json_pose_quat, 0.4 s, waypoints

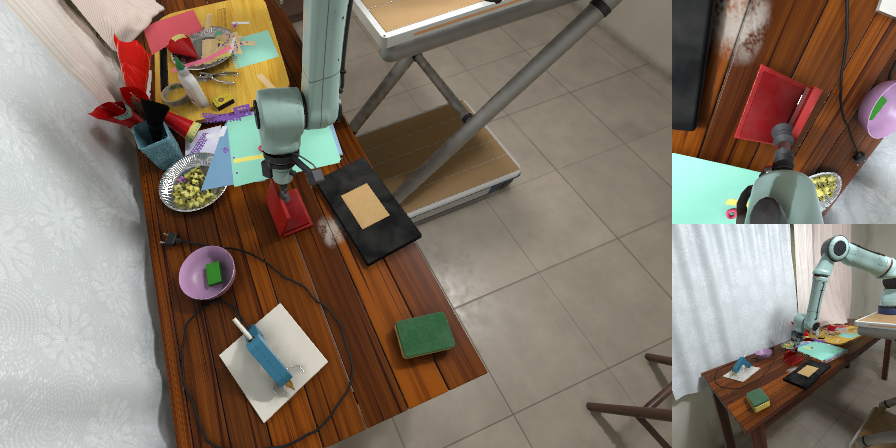R 662 389 66, 23 24 -94, 71 62 33, 40. Camera 657 800 675, -11 -45 -89, -93 37 -7
{"arm": {"position": [0.662, 0.389, 0.066], "rotation": [0.056, 0.403, 0.899, 0.158], "gripper": 0.040}}

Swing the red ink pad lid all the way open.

{"arm": {"position": [0.695, 0.389, 0.069]}}
